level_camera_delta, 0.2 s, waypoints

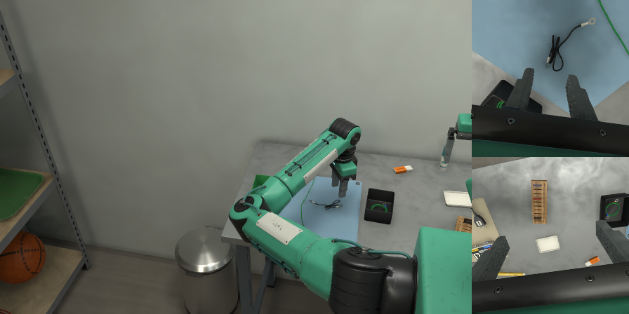R 549 782 960, 0 100 0, -97 0 26, 110. L 261 1012 1133, 0 100 0, -25 -1 97, 41. Camera 1093, -3 61 79, 100 6 0

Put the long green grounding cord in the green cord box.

R500500500500500500500 L546489489500500500526
